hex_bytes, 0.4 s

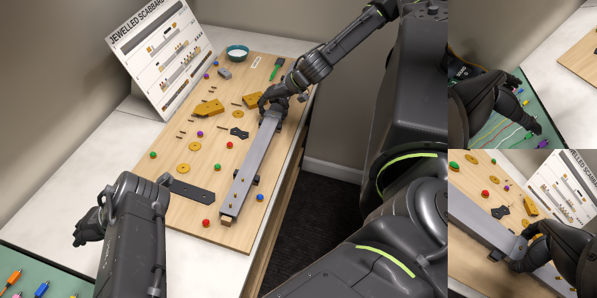R 128 695 822, 0 100 -1, -92 0 39, 47, tips 13 9 105, 20 68 105, 6 69 105, -8 35 47, -18 35 43. L -211 560 327, 0 100 0, 93 0 -37, 81, tips 13 10 103, 18 -89 104, 3 -90 105, -11 -90 102, -24 -88 86. Base. Camera 744, -2 71 70, 100 3 0

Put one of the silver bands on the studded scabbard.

8007FF814800800800B007F47C781080C81B80C7F781B80A800800800800800800800800800800800800000800800800800800800800800800800800800800800800800800800
